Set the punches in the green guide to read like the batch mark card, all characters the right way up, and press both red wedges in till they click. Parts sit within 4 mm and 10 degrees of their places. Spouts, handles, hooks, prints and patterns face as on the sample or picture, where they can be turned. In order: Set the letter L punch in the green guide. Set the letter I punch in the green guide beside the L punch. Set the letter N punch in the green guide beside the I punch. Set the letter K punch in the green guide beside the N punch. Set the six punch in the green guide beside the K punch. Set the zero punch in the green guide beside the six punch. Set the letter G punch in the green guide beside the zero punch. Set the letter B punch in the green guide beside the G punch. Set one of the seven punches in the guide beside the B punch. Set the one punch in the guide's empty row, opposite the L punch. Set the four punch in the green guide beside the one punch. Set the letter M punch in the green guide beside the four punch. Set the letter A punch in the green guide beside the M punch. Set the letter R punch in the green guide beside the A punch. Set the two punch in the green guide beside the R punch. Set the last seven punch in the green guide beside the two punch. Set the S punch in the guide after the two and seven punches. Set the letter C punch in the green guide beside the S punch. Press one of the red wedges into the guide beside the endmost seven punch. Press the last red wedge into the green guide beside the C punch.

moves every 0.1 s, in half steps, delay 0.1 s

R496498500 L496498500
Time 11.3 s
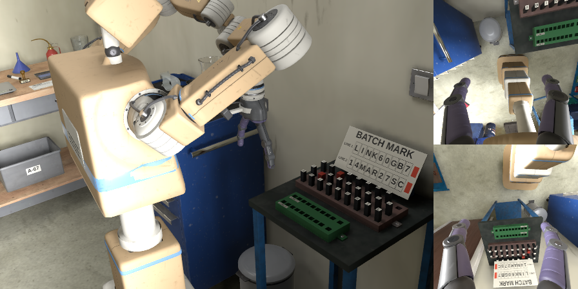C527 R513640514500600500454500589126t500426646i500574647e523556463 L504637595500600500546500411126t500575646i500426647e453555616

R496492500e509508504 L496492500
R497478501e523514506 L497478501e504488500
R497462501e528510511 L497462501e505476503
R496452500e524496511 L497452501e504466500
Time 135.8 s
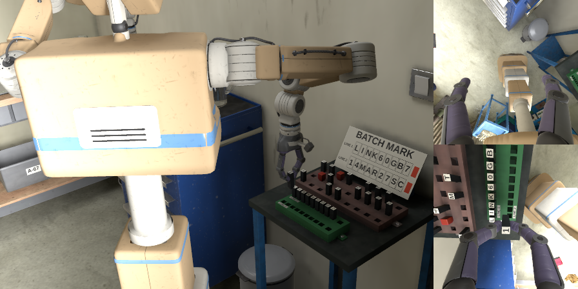C527 R540687563500600500418500442008t500487645i500512646e579592534 L422621620500600500600500492126t500575646i500426647e376543590

R483542503
R495540497
R498526499
R499510497
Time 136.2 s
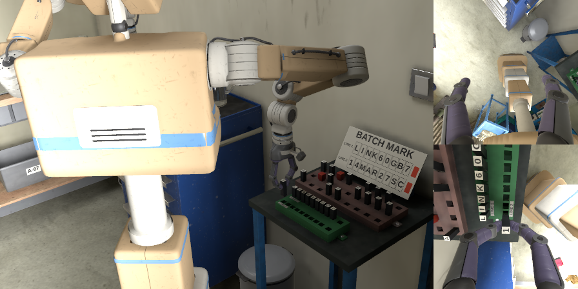C527 R536695564500600500418500442008t500487645i500512646e576597542 L422621620500600500600500492126t500575646i500426647e376543590

hold
R496496498
hold
R499498497
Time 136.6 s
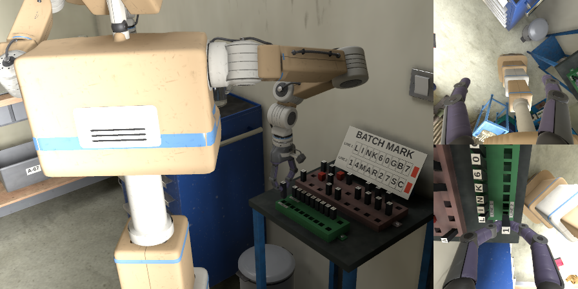C527 R536696564500600500418500442008t500487645i500512646e576598542 L422621620500600500600500492126t500575646i500426647e376543590

R499504497
R496512498
R495522497
R496530498
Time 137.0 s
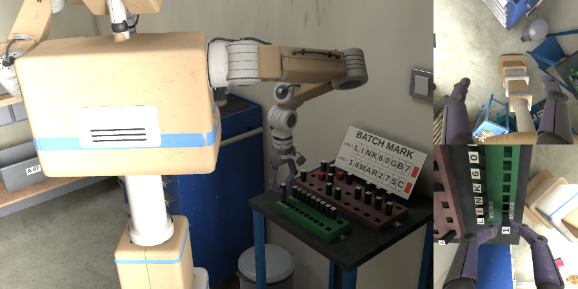C527 R536699564500600500418500443008t500487645i500512646e576599542 L422621620500600500600500492126t500575646i500426647e376543590

R499526497
R499520497
R498510499
hold
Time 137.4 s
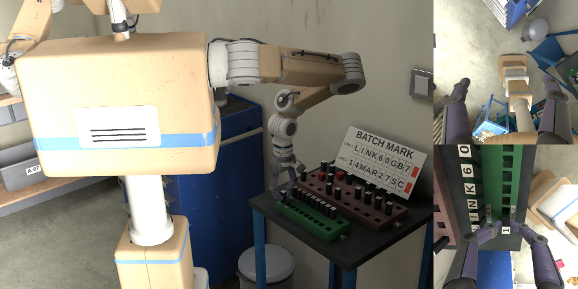C527 R536705564500600500418500442008t500487645i500512646e574602543 L422621620500600500600500492126t500575646i500426647e376543590

hold
hold
R497500497t500510496i500484493
Rt500499500i500499500
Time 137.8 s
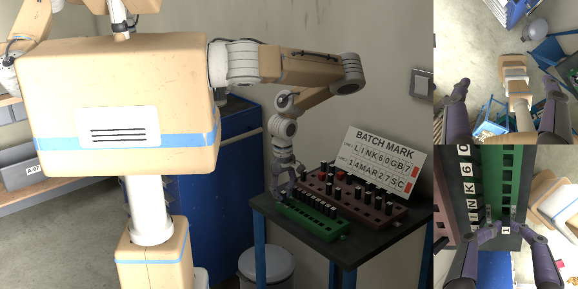C527 R536705564500600500418500442008t500487645i500512646e574602543 L422621620500600500600500492126t500575646i500426647e376543590

R498496499t500498500i500502500
R498492499t500496500i500504500
R499478497
R499462497
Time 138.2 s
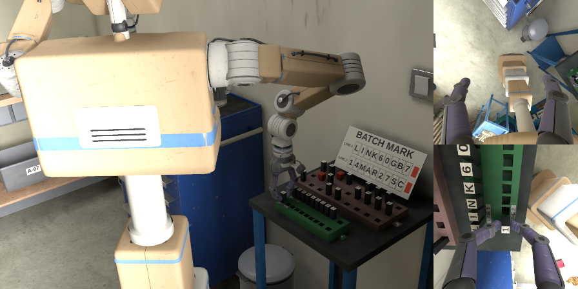C527 R536705564500600500418500442014t500484646i500515647e574602543 L422621620500600500600500492126t500575646i500426647e376543590

R504456502500492500500i500503500
R511462505500484500500
R526476516500466500500t500499500
R542490524501450498500
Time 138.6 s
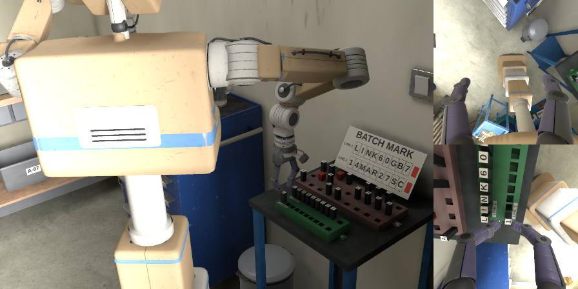C527 R538697565499600500424500435018t500482646i500517647e576598541 L422621620500600500600500492126t500575646i500426647e376543590

R555496530501438498500
R563496536500434500500
R566496537500432500500
R567496536501430498500
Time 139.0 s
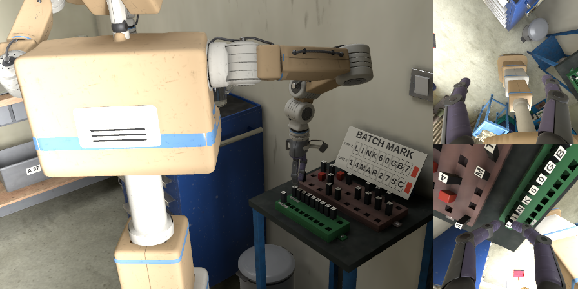C527 R552696573499600500462500408020t500482646i500518647e578595538 L422621620500600500600500492126t500575646i500426647e376543590

R566496537501430498500e498490514
R566496537501428498500
R565496537501430498500
R560496532501432498500
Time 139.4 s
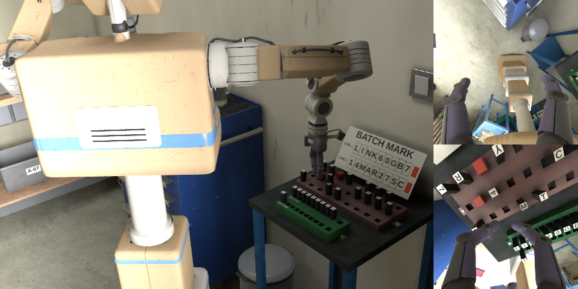C527 R567696582500600500514500401020t500482646i500518647e578593539 L422621620500600500600500492126t500575646i500426647e376543590

R547496526501438498500
R535500519500448500500
R519516511500466500500
R507530503503484499500
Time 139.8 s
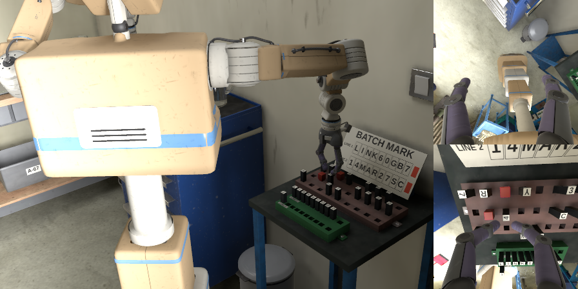C527 R577697587499600499553500415020t500482646i500518647e576593544 L422621620500600500600500492126t500575646i500426647e376543590

R501530498503494499500
R499522497501498498500
R496510498
R496500498
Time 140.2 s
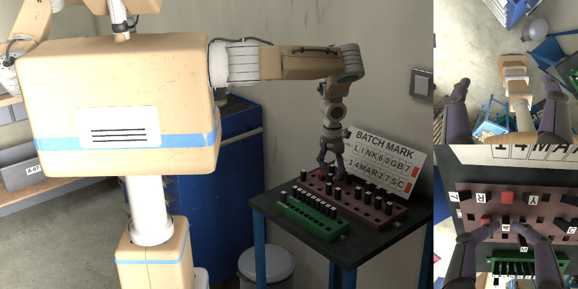C527 R578704588500600500558500418020t500482646i500518647e574596547 L422621620500600500600500492126t500575646i500426647e376543590

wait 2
Rt500504500i500495500
hold
Ri500495500
Rt500504501i500495500
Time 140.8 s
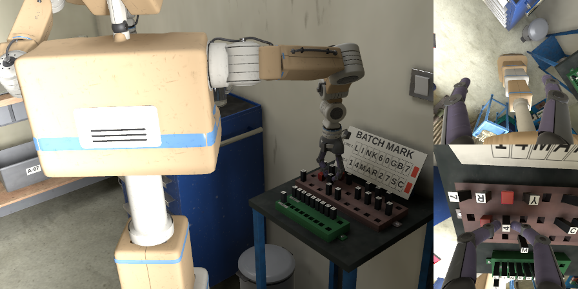C527 R578704588500600500558500418014t500484646i500515647e574597547 L422621620500600500600500492126t500575646i500426647e376543590

Rt500502501i500499500
Rt500507497i500489495
Rt500514492i500477488
Rt500520489i500469482
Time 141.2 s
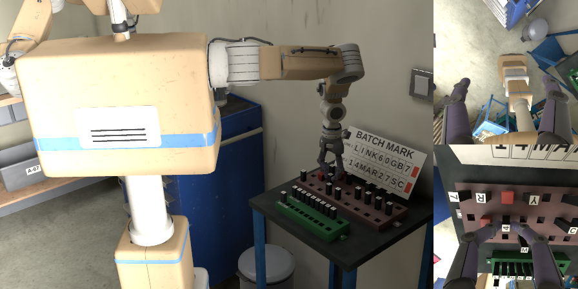C527 R578704588500600500558500418011t500486646i500514647e574597547 L422621620500600500600500492126t500575646i500426647e376543590

Rt500519490i500471484
Ri500470484
R497492497i500471484
R498478499
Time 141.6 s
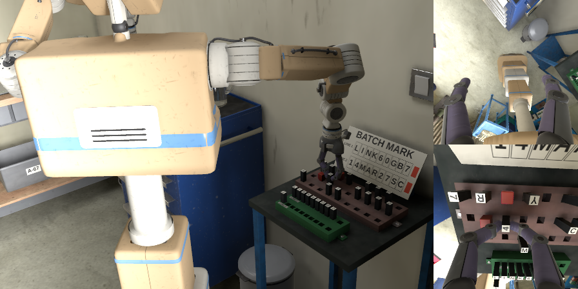C527 R578704588500600500558500418008t500487645i500512646e574597547 L422621620500600500600500492126t500575646i500426647e376543590

R498460499
R497434497500504500500
R494416495500512500500
R483428485500530500500
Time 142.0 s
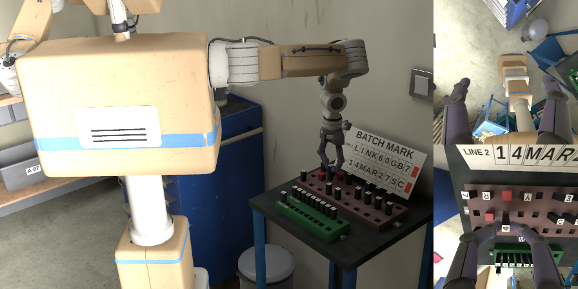C527 R578694588500600501556500417008t500487645i500512646e576593544 L422621620500600500600500492126t500575646i500426647e376543590

R467450476499548502500
R451474464497562501500
R437490455498570499500
R427496448500574500500
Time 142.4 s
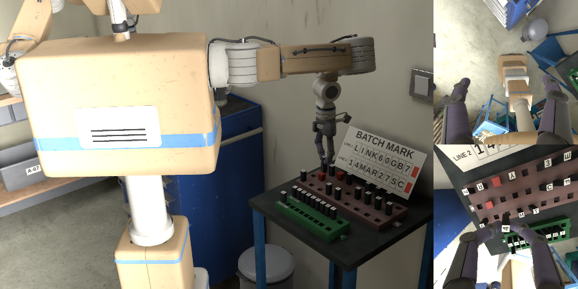C527 R570685582500600500520500402008t500487645i500512646e579589537 L422621620500600500600500492126t500575646i500426647e376543590

R426496446499574502500
R426498446499574502500e503496495
R426498446499574502500
R429496449499574502500
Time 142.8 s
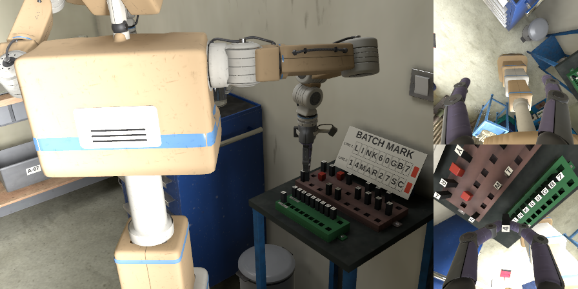C527 R554685571500600501466501406008t500487645i500512646e580589532 L422621620500600500600500492126t500575646i500426647e376543590

R434496452499572502500
R445500461500564500500
R461506471499550502500
R475526482499532502500
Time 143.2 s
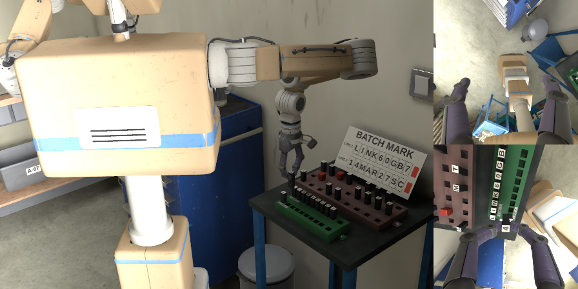C527 R541686562501600501425501434008t500487645i500512646e579590534 L422621620500600500600500492126t500575646i500426647e376543590

R489544490497516501500
R495540496
R498524499
R498510499
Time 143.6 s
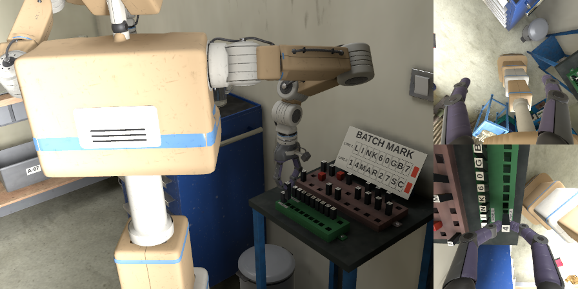C527 R539694560500600499418499443008t500487645i500512646e578594537 L422621620500600500600500492126t500575646i500426647e376543590

R497500497
R497496497503500499500
hold
hold
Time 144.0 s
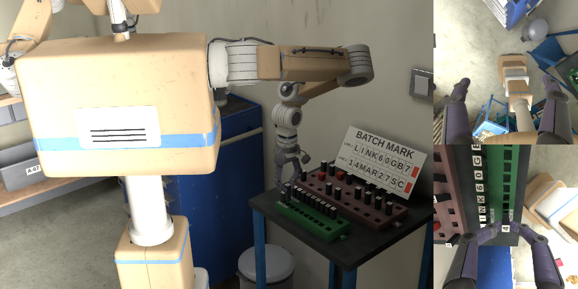C527 R539695560500600500418500443008t500487645i500512646e578595537 L422621620500600500600500492126t500575646i500426647e376543590

R498504499
R498514499
R498524499
R499528497
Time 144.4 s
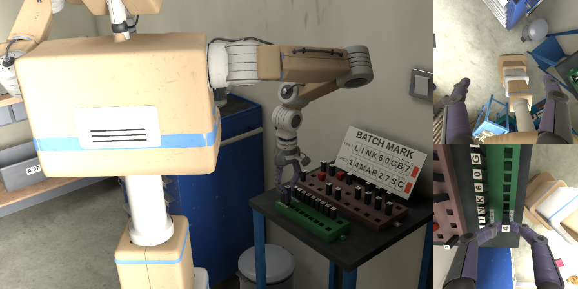C527 R539698560500600500418500443008t500487645i500512646e578596538 L422621620500600500600500492126t500575646i500426647e376543590

R499526497
R499520497500500500500
R496510498
hold
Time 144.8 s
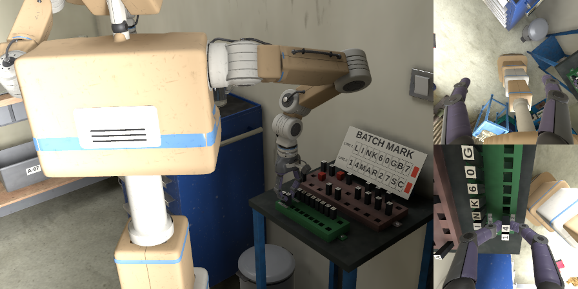C527 R539704560500600500418500443008t500487645i500512646e577599539 L422621620500600500600500492126t500575646i500426647e376543590

R498496499
hold
Rt500515493i500478489
R496500498t500505498i500492497
Rt500499500i500501500
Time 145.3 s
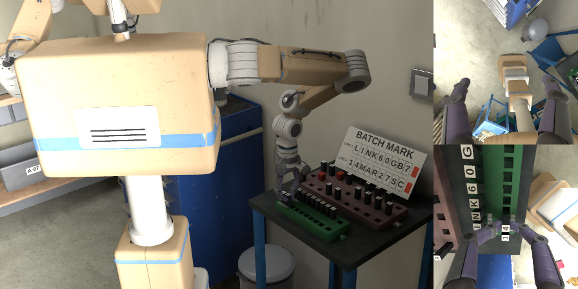C527 R539704560500600500418500443008t500487645i500512646e577599539 L422621620500600500600500492126t500575646i500426647e376543590

Rt500497500i500503500
R499490497t500497500i500503500
R499476497
R500464500
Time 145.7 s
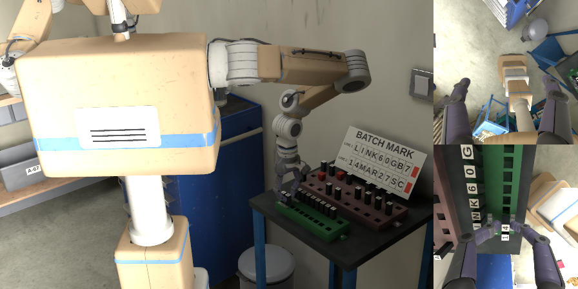C527 R539703560500600500418500443015t500484645i500515646e577599539 L422621620500600500600500492126t500575646i500426647e376543590

R515464505t500499500i500502500
R534472512t500498500
R562484522i500502500
R589492532t500499501
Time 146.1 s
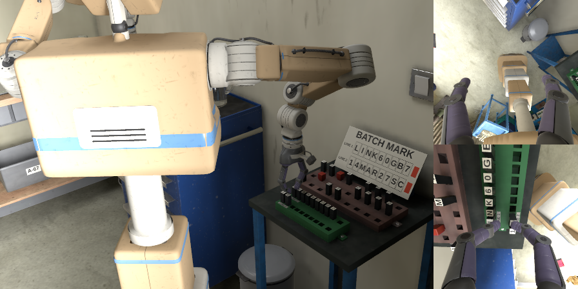C527 R545697563500600500418500443018t500482645i500517646e578595535 L422621620500600500600500492126t500575646i500426647e376543590

R597496534
R594496535
R581498531
R562502522
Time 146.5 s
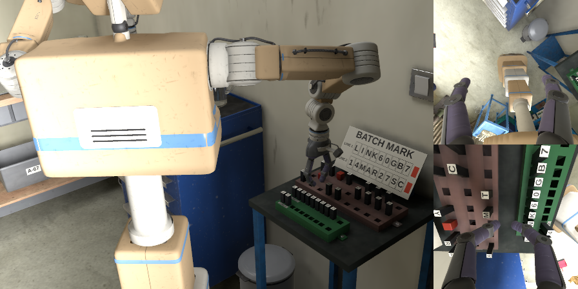C527 R566696570499600500418500443020t500482646i500518646e580592530 L422621620500600500600500492126t500575646i500426647e376543590

R533520511e495506520
R512538503e492514527
R503536499e493516521
R499526497e494514517
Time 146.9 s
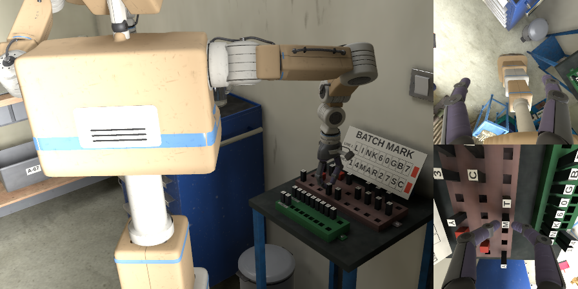C527 R573703573500600500418500442019t500482646i500518646e579593534 L422621620500600500600500492126t500575646i500426647e376543590

R496512498
hold
hold
R499496497
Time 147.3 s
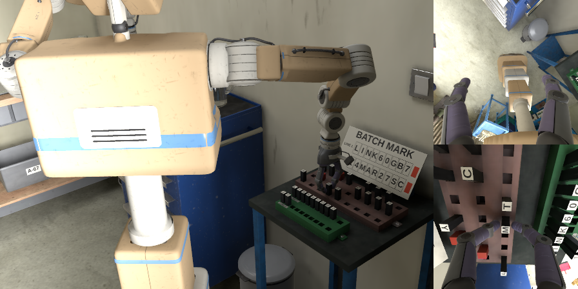C527 R573705573500600500418500443019t500482646i500518646e578595535 L422621620500600500600500492126t500575646i500426647e376543590

Rt500506500i500496501
hold
Rt500506499i500496500
Rt500506500i500494500
Rt500505498i500492497
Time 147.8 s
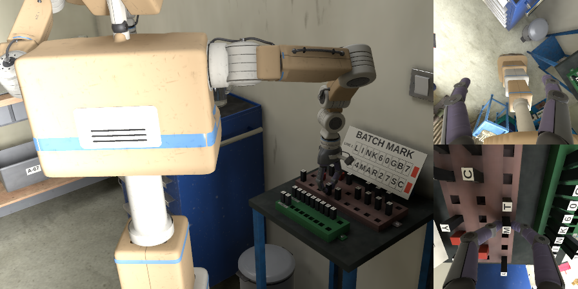C527 R573705573500600500418500443012t500487646i500515647e578595535 L422621620500600500600500492126t500575646i500426647e376543590

Rt500512494i500481491
Rt500519489i500470483
Rt500521489i500469483
hold
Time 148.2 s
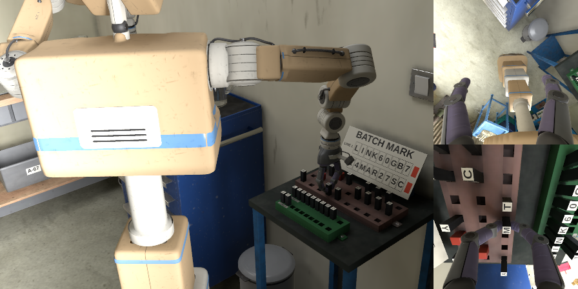C527 R573706573500600500418500443008t500488646i500513646e578595535 L422621620500600500600500492126t500575646i500426647e376543590

hold
R496492498
R496478498
R498460499
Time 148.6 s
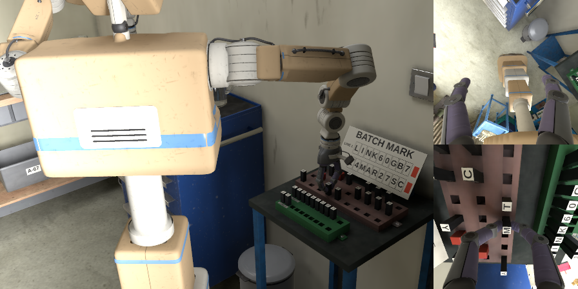C527 R573705573500600500418500443008t500489645i500513646e578595535 L422621620500600500600500492126t500575646i500426647e376543590

R497434497
R492416494
R474428486
R455452475
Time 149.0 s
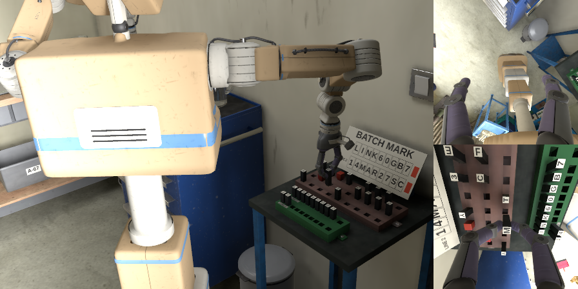C527 R572691572500600501418501443008t500489645i500513646e580590529 L422621620500600500600500492126t500575646i500426647e376543590

R434474463
R417490455
R410496452
R412498452
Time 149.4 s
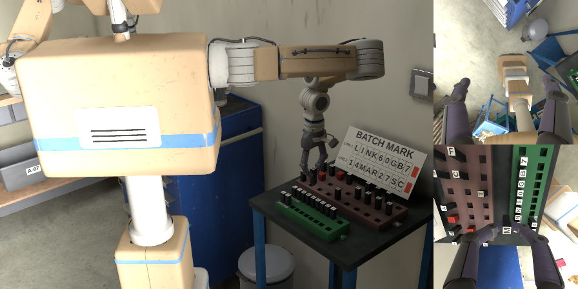C527 R557686564501600501418501443008t500489645i500513646e581588525 L422621620500600500600500492126t500575646i500426647e376543590

R428500460
R444506468
R465526480
R485544491
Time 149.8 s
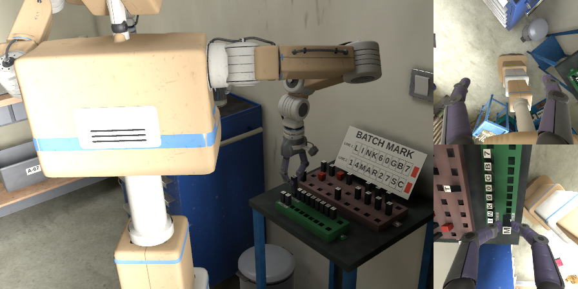C527 R543688557500600500418501443008t500489645i500513646e580591529 L422621620500600500600500492126t500575646i500426647e376543590

R495540497
R497526497
R497510497
hold
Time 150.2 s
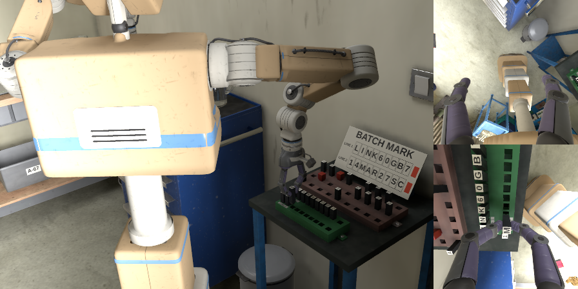C527 R542697556500600500418500443008t500489645i500513646e579595532 L422621620500600500600500492126t500575646i500426647e376543590

R498496499
hold
R498498499
R498504499
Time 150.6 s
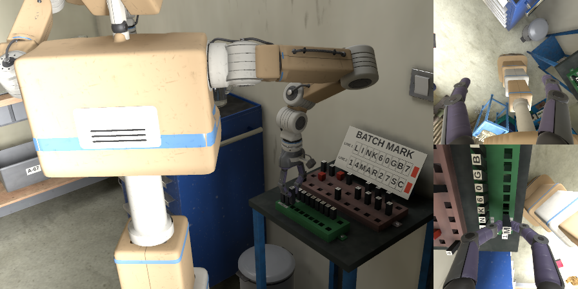C527 R542697556500600500418500443008t500489645i500513646e579595532 L422621620500600500600500492126t500575646i500426647e376543590

R498512499e497502512
R498522499
R498528499
R499526497
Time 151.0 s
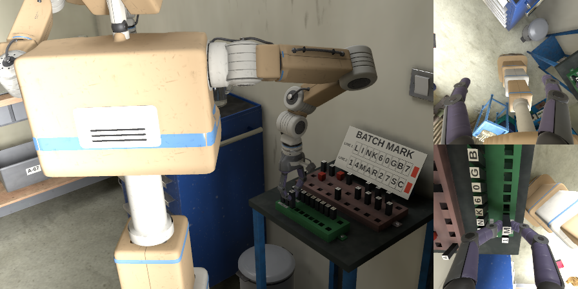C527 R542701556500600500418500443008t500489645i500513646e579596534 L422621620500600500600500492126t500575646i500426647e376543590

R501520498
R499510497
hold
hold
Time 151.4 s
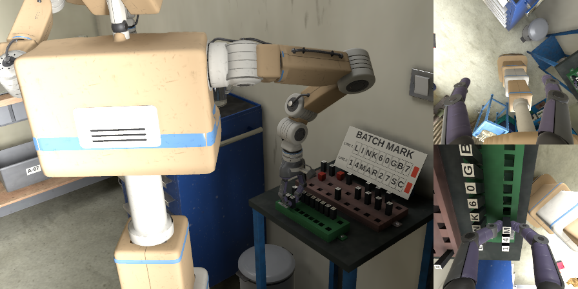C527 R542705556500600500418500443008t500489645i500513646e578598535 L422621620500600500600500492126t500575646i500426647e376543590

R498496499
hold
hold
R498498499t500510496i500483493
R496500498t500500499i500499500
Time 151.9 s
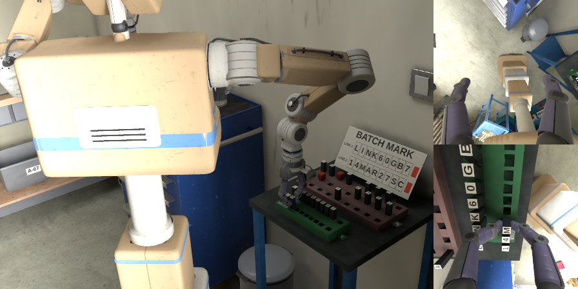C527 R542705556500600500418500443008t500489645i500513646e578598535 L422621620500600500600500492126t500575646i500426647e376543590

R496498498t500498500i500502500
R499490497t500496500i500504500
R499476497t500497500i500504500
R498464499
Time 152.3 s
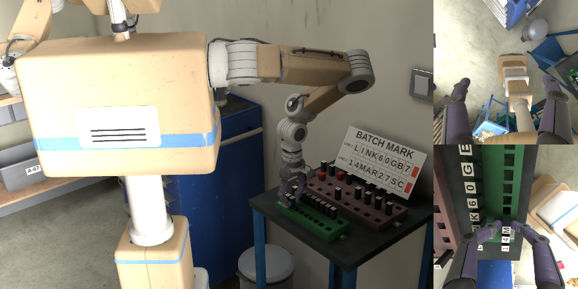C527 R542705557500600500418500443013t500486646i500516647e578598535 L422621620500600500600500492126t500575646i500426647e376543590

R502458510t500498500
R507460523t500498500
R515476549t500498500
R525490574
